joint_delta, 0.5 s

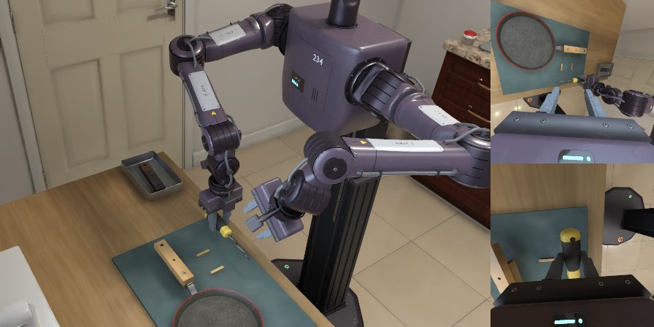R joints 83 4 -107 88 -72 -7 78, 401 43 70, 0 -1 -100, -99 -10 0, 33. L joints 126 77 -120 103 -71 39 -51, 460 293 312, 6 -59 -81, 8 -80 59, 50. Torso joints 828. Base. Camera 925 927 1042, -45 -67 -60, -86 51 7

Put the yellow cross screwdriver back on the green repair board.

R472493479470527483478467 B500500500
